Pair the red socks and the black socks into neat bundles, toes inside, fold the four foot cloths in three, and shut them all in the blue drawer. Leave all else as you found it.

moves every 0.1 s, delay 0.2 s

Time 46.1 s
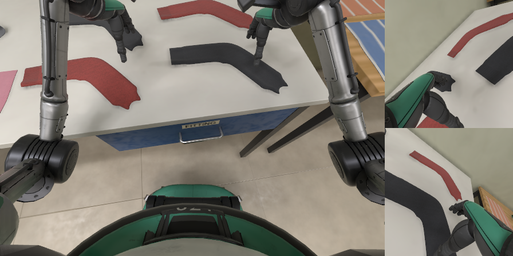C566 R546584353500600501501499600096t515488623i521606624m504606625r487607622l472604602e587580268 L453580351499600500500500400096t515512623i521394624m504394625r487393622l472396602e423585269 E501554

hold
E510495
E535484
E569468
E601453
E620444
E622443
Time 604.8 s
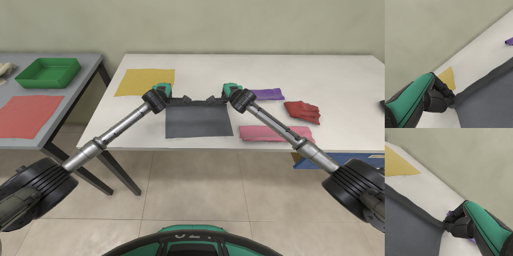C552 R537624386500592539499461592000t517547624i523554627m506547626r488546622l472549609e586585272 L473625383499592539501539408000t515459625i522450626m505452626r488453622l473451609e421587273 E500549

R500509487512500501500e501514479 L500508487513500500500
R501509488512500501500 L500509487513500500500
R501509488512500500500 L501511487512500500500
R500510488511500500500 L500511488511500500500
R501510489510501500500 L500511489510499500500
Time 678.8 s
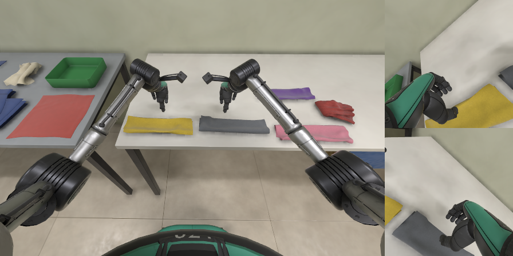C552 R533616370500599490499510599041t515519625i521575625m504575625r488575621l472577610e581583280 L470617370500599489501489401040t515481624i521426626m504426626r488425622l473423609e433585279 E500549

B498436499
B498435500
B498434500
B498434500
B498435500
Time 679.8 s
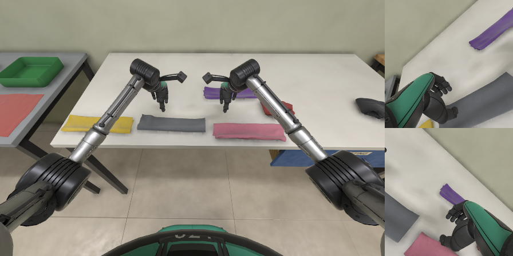C552 R533616370500599490499510599041t515519625i521575625m504575625r488575621l472577610e577583280 L470617370500599489501489401040t515481624i521426626m504426626r488425622l473423609e429585279 E500549

B498448500
B499453499
B499458500
B499462500
B499466500
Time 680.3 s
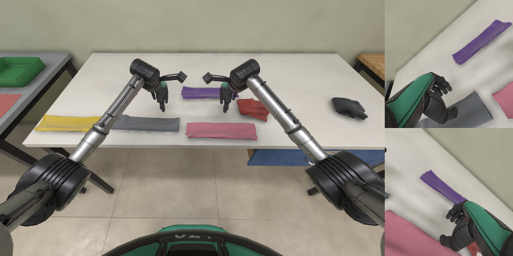C552 R533616371500599490499510599041t515519625i521575625m504575625r488575621l472577610e579583280 L470617370500599489501489401040t515481624i521426626m504426626r488425622l473423609e430585279 E500549

B499472500
B499477500
B500483499
B500489500
B500495500
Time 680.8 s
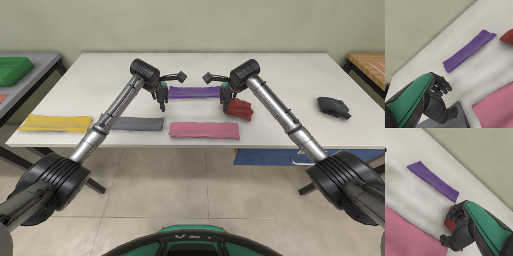C552 R533616370500599490499510599041t515519625i521575625m504575625r488575621l472577610e578583280 L470617370500599489501489401040t515481624i521426626m504426626r488425622l473423609e429585279 E500549

hold
hold
hold
hold
hold
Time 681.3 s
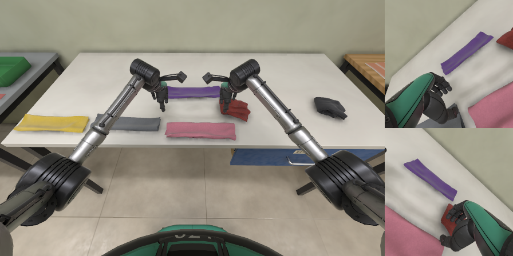C552 R533616370500599490499510599041t515519625i521575625m504575625r488575621l472577610e578583280 L470617370500599489501489401040t515481624i521426626m504426626r488425622l473423609e429585279 E500549

Rt500497500i500505500m500501500
Rt500482501i500521499m500513500r500506501l500502500
Rt499464496i500537493m500527497r500519500l499512498
Rt500454486i500542486m500543489r500539492l498527492
Rt500465483i500533484m500538486r500545484l497537482
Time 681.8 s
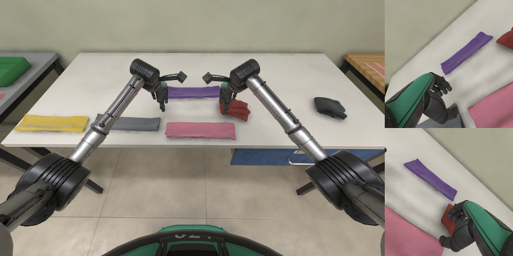C552 R533616370500599490499510599063t515508626i521589625m504583626r488579622l472579610e578583280 L470617370500599489501489401040t515481624i521426626m504426626r488425622l473423609e429585279 E500549

Rt499480486i500518489r500532485l497533477
Rt500493493i500507494m501512492r500515491l500518484
Rt500497497r500506496l500508491
Rt501501500i500498501m500499501r500500501l501501499
R501501502t500507506i500492507m500495504r500495504l502495506
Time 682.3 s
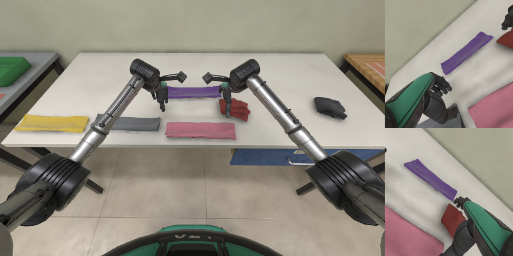C552 R533616370500599490499510599096t515464607i521629607m504629609r487629606l469623585e578583280 L470617370500599489501489401040t515481624i521426626m504426626r488425622l473423609e429585279 E500549

R504503506501501500500t500510508i500490509m500495504l502492508
R506504510502503500500t500504504i500496504m500495504r500495504l501496504
R507506512503503500500t500501501i500496503m500496504r500496504l501497503
R507507514503503500500m500496503r500496504
R508508515503504500500t500501500m500497502
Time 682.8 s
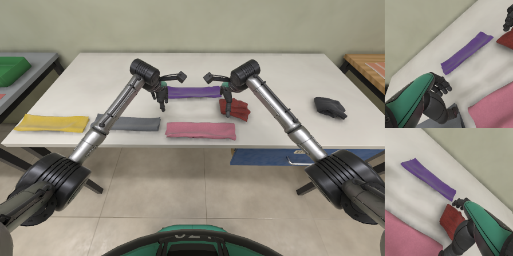C552 R535617374500600491501509600096t515472614i521621615m504623614r487624611l471618591e577582281 L470617370500599489501489401040t515481624i521426626m504426626r488425622l473423609e429585279 E500549

R509508516503504500500t500503501r500498501
R509508516503504500500t500502501i500498501
R509507516503504499500t500499500i500501500l500501499
R508507514503503499500t500501501i500501500
R507506512503503500500
